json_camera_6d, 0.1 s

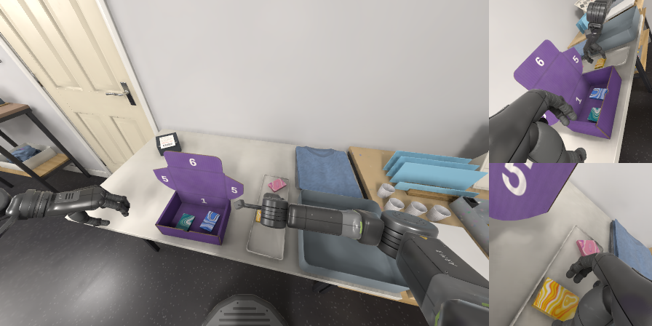R 87 197 645, 0 72 70, 21 -68 70, 65, tips 15 7 124, 24 86 125, 6 87 126, -10 40 66, -22 39 59. L -380 157 477, 22 62 75, -84 52 -18, 42, tips 15 -18 124, 24 -75 126, 6 -75 126, -10 -40 66, -22 -39 60. Base. Head 0 41. Camera 1408, 0 -73 -68
{"right": {"position": [0.087, 0.197, 0.645], "rotation": [-0.977, -0.146, 0.156, 0.214, -0.681, 0.701], "gripper": 0.065, "thumb": [0.015, 0.007, 0.124], "index": [0.024, 0.086, 0.125], "middle": [0.006, 0.087, 0.126], "ring": [-0.010, 0.040, 0.066], "little": [-0.022, 0.039, 0.059]}, "left": {"position": [-0.380, 0.157, 0.477], "rotation": [0.501, 0.587, -0.635, -0.836, 0.519, -0.180], "gripper": 0.042, "thumb": [0.015, -0.018, 0.124], "index": [0.024, -0.075, 0.126], "middle": [0.006, -0.075, 0.126], "ring": [-0.010, -0.040, 0.066], "little": [-0.022, -0.039, 0.060]}, "base": [0.000, 0.000, 0.000], "head": [0.001, 0.721]}

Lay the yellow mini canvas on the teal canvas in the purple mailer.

{"right": {"position": [0.087, 0.214, 0.660], "rotation": [-0.977, -0.147, 0.155, 0.214, -0.682, 0.699], "gripper": 0.065, "thumb": [0.015, 0.006, 0.124], "index": [0.024, 0.086, 0.125], "middle": [0.006, 0.087, 0.126], "ring": [-0.010, 0.040, 0.066], "little": [-0.021, 0.039, 0.059]}, "left": {"position": [-0.380, 0.157, 0.477], "rotation": [0.501, 0.587, -0.636, -0.836, 0.519, -0.180], "gripper": 0.042, "thumb": [0.015, -0.018, 0.124], "index": [0.024, -0.075, 0.125], "middle": [0.006, -0.075, 0.126], "ring": [-0.010, -0.040, 0.066], "little": [-0.021, -0.039, 0.059]}, "base": [0.000, 0.000, 0.000], "head": [0.001, 0.721]}
